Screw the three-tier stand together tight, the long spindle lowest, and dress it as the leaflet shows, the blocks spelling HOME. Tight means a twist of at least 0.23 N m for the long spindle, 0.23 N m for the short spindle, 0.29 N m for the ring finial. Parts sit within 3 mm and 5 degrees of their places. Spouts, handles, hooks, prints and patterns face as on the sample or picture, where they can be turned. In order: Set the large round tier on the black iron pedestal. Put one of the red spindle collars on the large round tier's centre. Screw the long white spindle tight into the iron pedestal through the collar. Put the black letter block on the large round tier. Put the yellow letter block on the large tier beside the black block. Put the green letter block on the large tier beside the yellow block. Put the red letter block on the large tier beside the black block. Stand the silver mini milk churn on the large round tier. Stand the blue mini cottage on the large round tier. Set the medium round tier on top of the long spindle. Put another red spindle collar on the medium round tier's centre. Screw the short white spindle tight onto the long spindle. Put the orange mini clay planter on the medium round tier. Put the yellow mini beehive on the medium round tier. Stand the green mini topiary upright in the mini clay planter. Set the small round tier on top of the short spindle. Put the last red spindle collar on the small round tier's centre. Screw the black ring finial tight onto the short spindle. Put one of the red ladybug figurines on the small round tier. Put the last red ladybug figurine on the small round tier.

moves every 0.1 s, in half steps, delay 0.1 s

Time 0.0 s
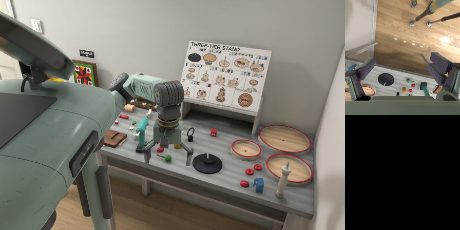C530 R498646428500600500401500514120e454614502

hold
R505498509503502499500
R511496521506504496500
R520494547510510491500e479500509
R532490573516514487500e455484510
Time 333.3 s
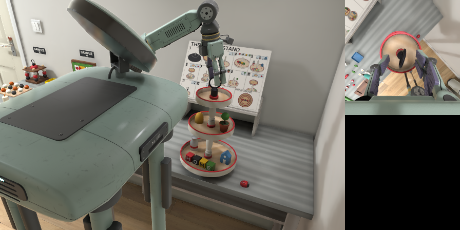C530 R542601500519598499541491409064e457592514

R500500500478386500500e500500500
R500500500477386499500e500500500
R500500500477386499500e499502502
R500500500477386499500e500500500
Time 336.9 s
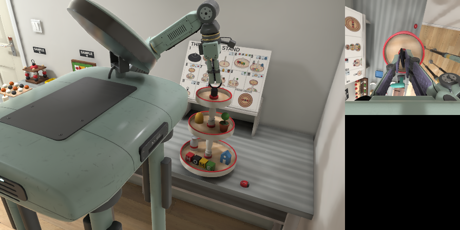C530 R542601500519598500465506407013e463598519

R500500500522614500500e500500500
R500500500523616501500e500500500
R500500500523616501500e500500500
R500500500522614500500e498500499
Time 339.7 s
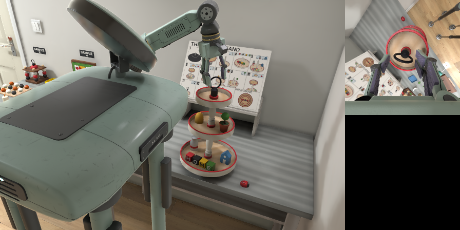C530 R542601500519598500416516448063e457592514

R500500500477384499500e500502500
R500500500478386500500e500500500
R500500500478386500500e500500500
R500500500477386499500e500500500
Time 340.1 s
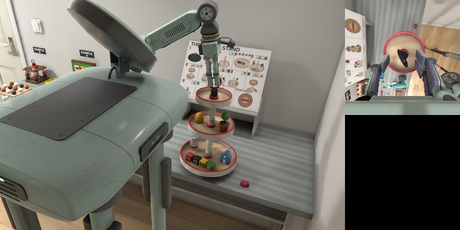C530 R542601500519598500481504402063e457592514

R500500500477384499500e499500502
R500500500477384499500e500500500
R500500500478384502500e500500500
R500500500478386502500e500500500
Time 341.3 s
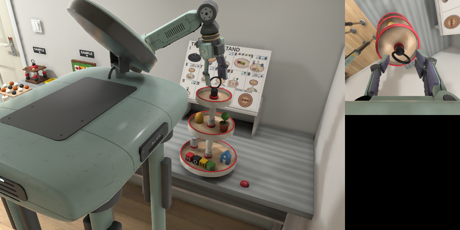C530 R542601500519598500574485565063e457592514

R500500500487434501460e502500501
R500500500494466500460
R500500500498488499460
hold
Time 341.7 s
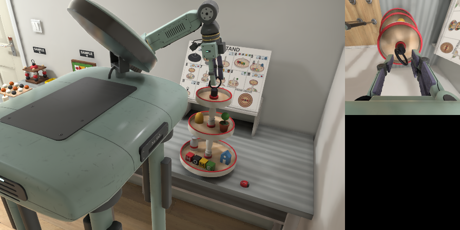C530 R542601500519598500542492590040e457592514

hold
hold
hold
hold
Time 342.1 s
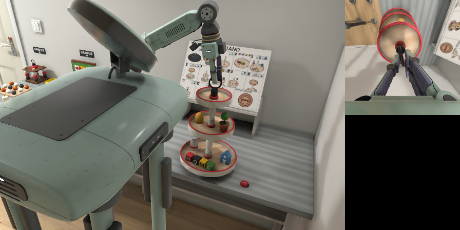C530 R542601500519598500542492590012e457592514

hold
R500500500500504500500
R500500500500508500500
R500500500503516499500
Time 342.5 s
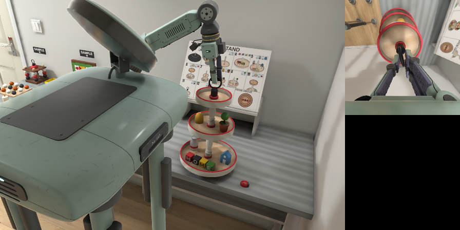C530 R542601500519598500544492589012e457592514

R498500499506528500500
R498500499509546499500e522522521
R501500498513564501500
R500500500517586500500e529528524
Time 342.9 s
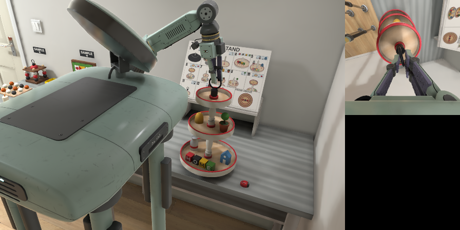C530 R542601500520598500564487576012e459595516

R500500500521604502500e516516513
R500502500522612500500e505504504
R498502499523616501500e500500500
R498502499523614501500e500500500
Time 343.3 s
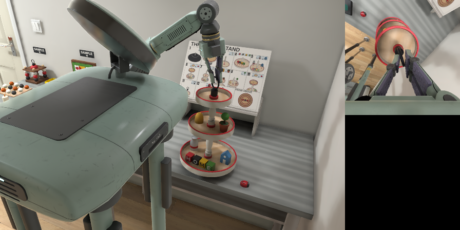C530 R542601500520598499597481511012e463598519

R500502500523616501500e500500500
R500500500522616500500e500500500
R499500502522616500500e498500499
R499502502523616501500e498500499
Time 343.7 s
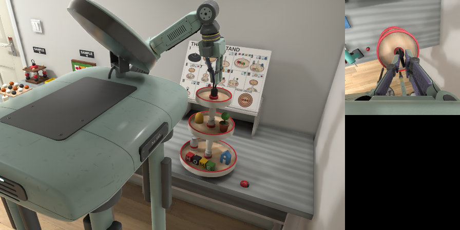C530 R542601500519598499574485434012e463598519

R499502502523614501500e498500499
R500502500523616501500e500500500
R500500500522616500500e500500500
R500500500522614500500e500500500
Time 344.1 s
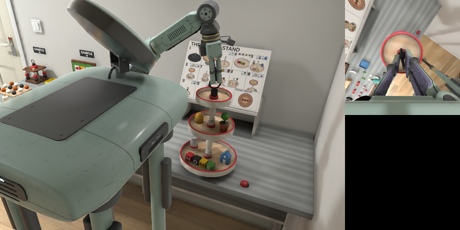C530 R542601500519598500502499400012e463598519

R499500502522616500500e498500499
R501500503522616498500e498500499
R502500501522616498500e500500500
R500500500522614500500e500500500
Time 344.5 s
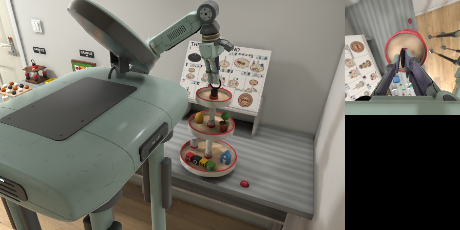C530 R542602500519598499429513430012e463598519

R500500500523614501500e500498500
R500500500523616501500e500500500
R500500500523614501500e500500500
R500500500523616501500e500500500
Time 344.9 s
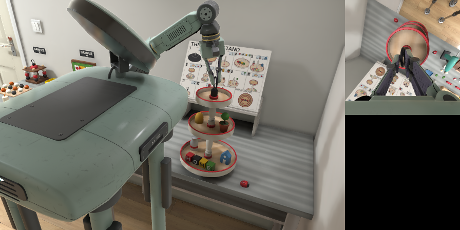C530 R542602500519598500402519505012e463598519

R500500500522616500497e500500500
R500500500522616500500e500502500
R500500500522612500500e500500500
R500500500518588498500e500500500
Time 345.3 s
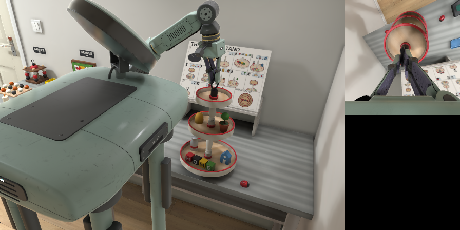C530 R542602500519598500438512577009e463599519

R500500500513564499540e498498499
R500500500504526500540
R500500500497490501540
R500500500491460501540
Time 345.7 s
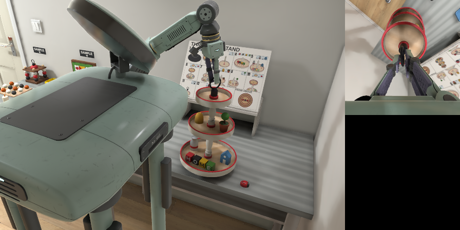C530 R542602500519598500469507595016e463598519

R500500500489440500540
R500500500485418500536
R500500500481404499500e477474476
R500500500479396498500e489490489
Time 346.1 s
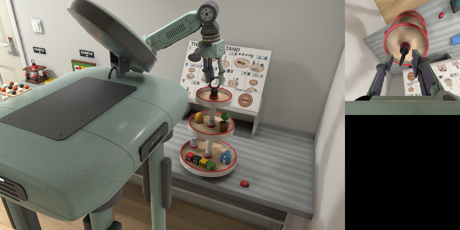C530 R542602500518598500429513569051e459594515

R500500500478394500500e498498499
R500500500478394500500e502500501
R500500500480394501500e500500500
R500500500480392501500e500502500
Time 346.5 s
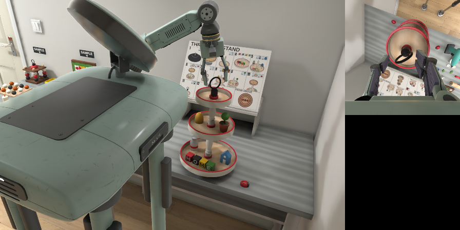C530 R542602500519598499402519500064e457592514

R500500500480394501500e500500500
R500500500478394500500e499502502
R500500500479394498500e499502502
R500500500479394498500e499502502
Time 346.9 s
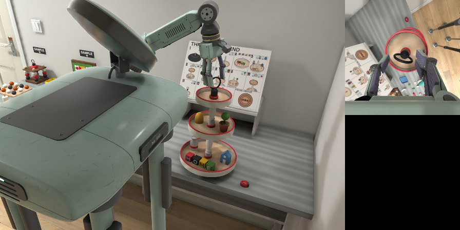C530 R542602500519598499429513430064e457592514

R500500500480398501500e500500500
R500500500480406501500e500500500
R500500500486424499466e496500499
R496500499494444493500
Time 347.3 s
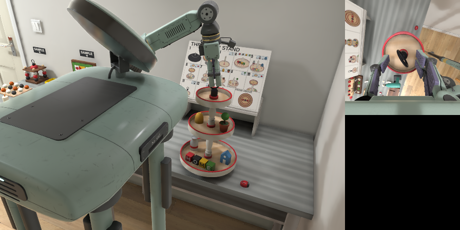C530 R542602500519598499490501400064e457592514

R494498498501464487500
R493498497505472483500
R492498499505474483500e461510495
R493500497504476484500e474518507
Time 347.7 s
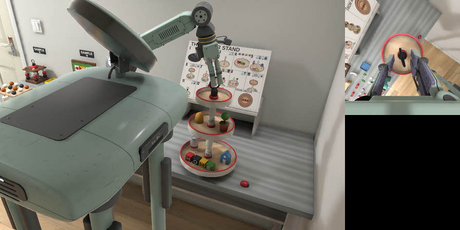C530 R541602500528596506518501402035e451592512

R494498498501482486500e490526515
R498500499502488490500
R498500499500492494500
hold
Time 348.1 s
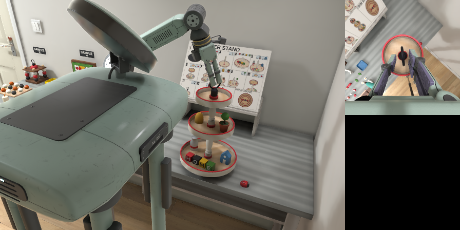C530 R540601500535593511530500404030e447596514

hold
R499500502500500500500
hold
R500500500500500500470
hold
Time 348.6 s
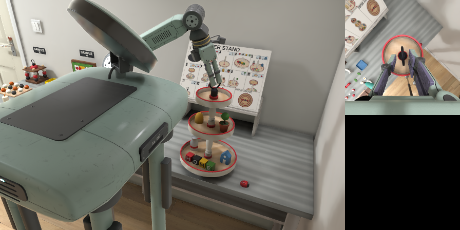C530 R540601500536593511531500405030e447596513

hold
hold
hold
hold
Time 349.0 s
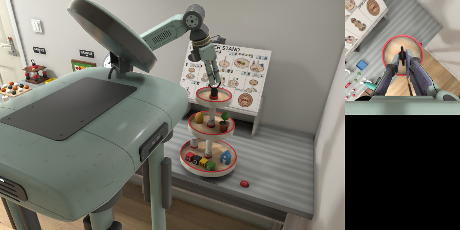C530 R540601500536593511531500405011e447596513

hold
hold
hold
hold
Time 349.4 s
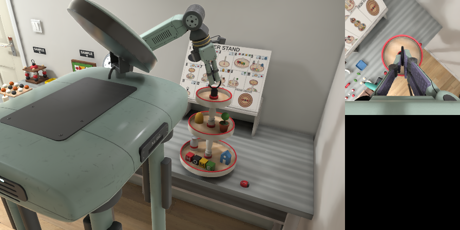C530 R540601499536593511530499405005e447596513

R499498502502502501500
R499498502502510501500
R499500504502522501500
R499502504502532501500
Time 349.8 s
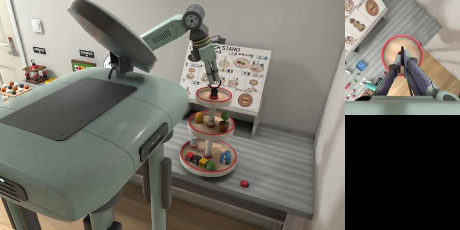C530 R540601500536593509528499404005e447597514

R500506504502538501500
R500506504502540501500
R500506504502542501500
R500506504503542499500
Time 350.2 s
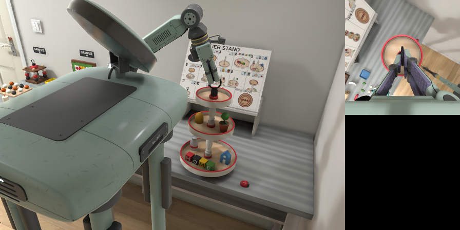C530 R540601500537593500504499400005e450602519

R500500500500498500500
hold
hold
hold
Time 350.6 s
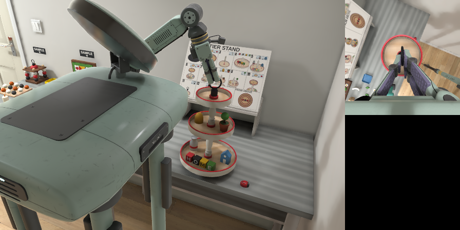C530 R540601500537593497497498400005e451604520

hold
R502506501
R502512501
R502514501502506501500
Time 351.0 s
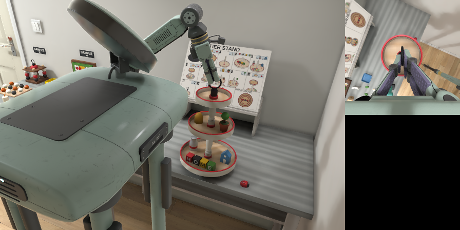C530 R540601500537593497497498400005e451604520

R504514501502512501500
R504514501502516501500
R504514501502516501500
R504514501502512501500
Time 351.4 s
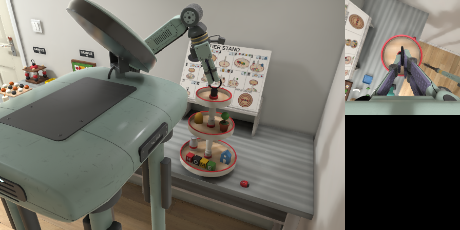C530 R540601501537593495492497400005e452605521

hold
hold
R504516501503512499500
R503520503503522499500
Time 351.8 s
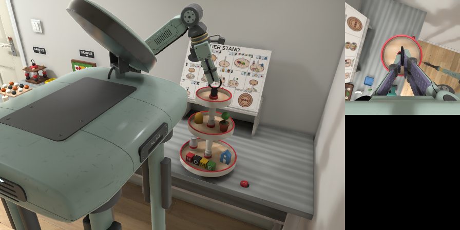C530 R540601501537593493488497401005e453606521

R503520503502528501500
R503520503502528501500
hold
R504520501503510499500
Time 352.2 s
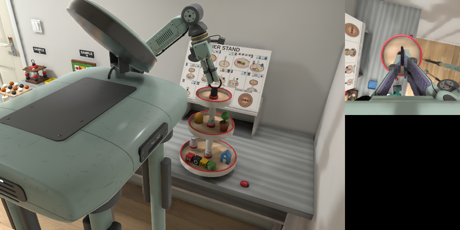C530 R540601501536593487474497404005e455608523

hold
hold
R504522501503512499500e493508502
R505522504503520499500e489504500
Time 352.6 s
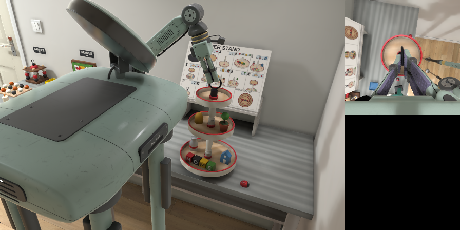C530 R540601501535593486471497404005e456609524

R505522504503526499500e495508502
R505522504504524500500e505516509
R505522504504518500500e506520511
Re501516509
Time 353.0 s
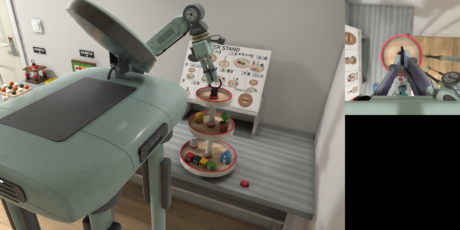C530 R540601501533593482460497409005e456608523

hold
hold
R503524503503508499500
R503524503503512499500
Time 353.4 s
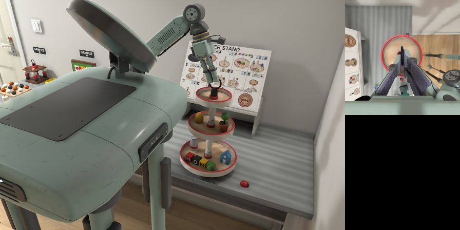C530 R540601501533593481457497410005e457608524

R505524504503514499500
R505524504503512499500
R505524504503510499500
hold
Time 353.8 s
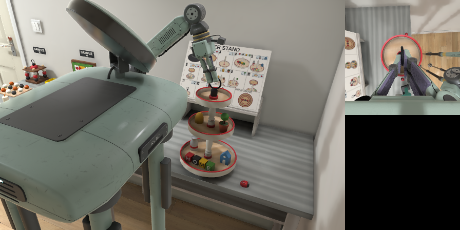C530 R540601501532593479452497412005e458609524

hold
R503502503500500500500
hold
hold
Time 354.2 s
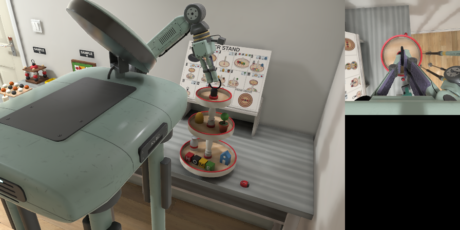C530 R540601501531593479451496413005e458609524

hold
hold
hold
R500500500500500500500
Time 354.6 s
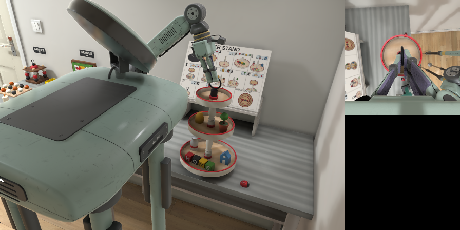C530 R540601501531593478451496413005e458609524

hold
hold
hold
R502500501500500500516
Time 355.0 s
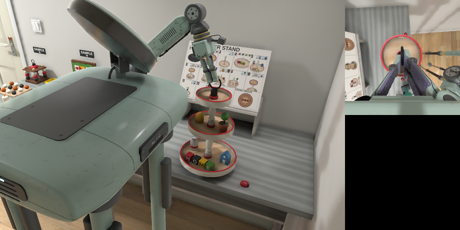C530 R540601501531593478451496413005e458609524

hold
hold
hold
hold
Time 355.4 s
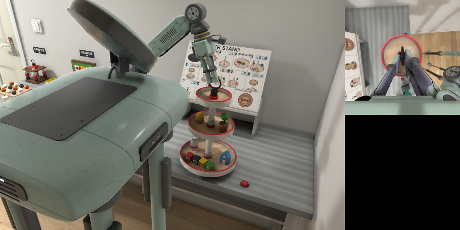C530 R540601502531593478451496413016e458609524

hold
hold
R500502500503502499500
R502504501505504498500
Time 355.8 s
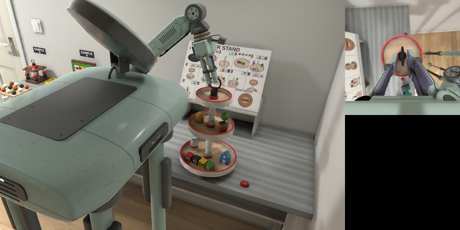C530 R540601502531593478451496413022e458609524

hold
hold
hold
hold
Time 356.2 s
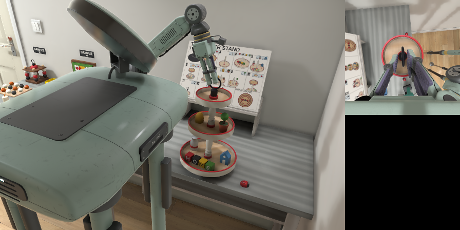C530 R540602502532593480450498414022e458609525

R495486502
R489472506
R483462511504502495500
R477462515507504492500
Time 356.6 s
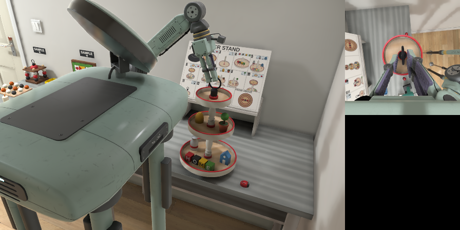C530 R539599502532593480450498414022e459608524

R467482517509506493500e468494489
R460510521510508497530e446498485
R452546524510512506500e428504480
R444574528509514516500e432516486
